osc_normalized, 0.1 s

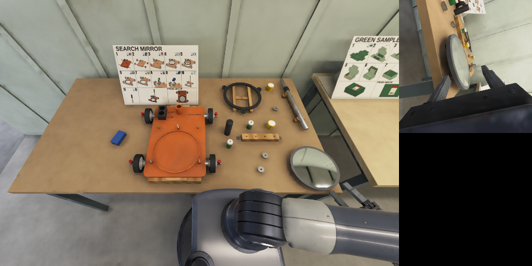R 173 -386 59, 92 38 -13, 12 6 99, 75. Base. Head 0 57. Camera 10 152 716, 54 0 -84, 0 -100 0

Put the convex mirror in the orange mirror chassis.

[0.041, 0.017, -0.004, 0.000, 0.000, 0.000, -0.37, 0.000, 0.000, 0.000, 0.000, 0.000]
